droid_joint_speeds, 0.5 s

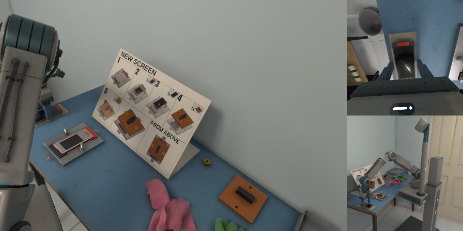R joints -56 52 26 82 -26 53 -105, 245 572 25, 0 0 -100, 24 -97 0, 64. Torso joints 476. Camera 171 -240 673, 52 56 -64, 80 -57 15

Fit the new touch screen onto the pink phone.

[0.00, 0.00, -0.01, 0.01, -0.01, -0.03, 0.01, 0.54, 0.000]
